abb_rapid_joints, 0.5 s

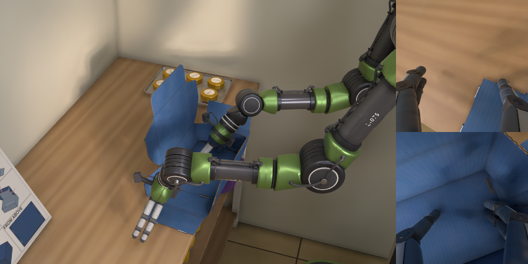R joints -24 7 83 18 -48 119, 580 -16 24, 37 -16 -91, -36 -93 1, 80, tips 0 -49 146, 12 48 147, -12 49 146. L joints 13 18 73 28 -71 75, 654 335 33, 35 32 -88, 24 -94 -25, 126, tips 0 77 145, 12 -73 146, -12 -74 147. Torso joints 690. Base. Camera 230 1301 1094, 23 -78 -59, -95 -31 4
T_ROB_R: MoveAbsJ [-24.0,7.2,83.2,17.8,-48.4,119.3], vmax, fine, tool0;
T_ROB_R: g_MoveTo 80.4;
T_ROB_R: Set_thumb [0.0,-49.0,145.8];
T_ROB_R: Set_index [11.5,47.6,146.5];
T_ROB_R: Set_middle [-11.5,49.3,146.4];
T_ROB_L: MoveAbsJ [12.8,17.5,72.5,27.7,-70.9,74.9], vmax, fine, tool0;
T_ROB_L: g_MoveTo 126.1;
T_ROB_L: Set_thumb [0.0,76.6,144.8];
T_ROB_L: Set_index [11.5,-73.4,146.4];
T_ROB_L: Set_middle [-11.5,-74.4,146.6];
Set_torso [690.0];
Set_base [0.0,0.0,0.0];

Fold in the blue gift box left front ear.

T_ROB_R: MoveAbsJ [-23.5,6.9,82.4,19.6,-47.2,117.7], vmax, fine, tool0;
T_ROB_R: g_MoveTo 78.5;
T_ROB_R: Set_thumb [0.0,-48.5,145.7];
T_ROB_R: Set_index [11.5,47.9,146.5];
T_ROB_R: Set_middle [-11.5,44.6,147.6];
T_ROB_L: MoveAbsJ [13.3,13.0,78.6,25.7,-71.4,79.5], vmax, fine, tool0;
T_ROB_L: Set_thumb [0.0,73.7,145.6];
T_ROB_L: Set_index [11.5,-73.7,146.3];
T_ROB_L: Set_middle [-11.5,-74.6,146.1];
